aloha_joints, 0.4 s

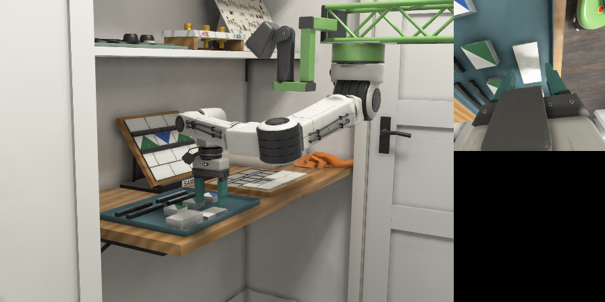R joints -92 78 91 112 -78 -94 66, 656 228 47, -1 0 -100, -100 -7 1, 63. Torso joints 396. Base. Camera -282 1457 438, 58 -80 -16, -81 -58 1
[-1.599, 1.361, 1.589, 1.946, -1.369, -1.638, 1.157, 0.67, 0.396, 0.000, 0.000, 0.000]

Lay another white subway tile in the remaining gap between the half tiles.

[-1.601, 1.345, 1.608, 1.940, -1.345, -1.625, 1.160, 0.67, 0.396, 0.000, 0.000, 0.000]
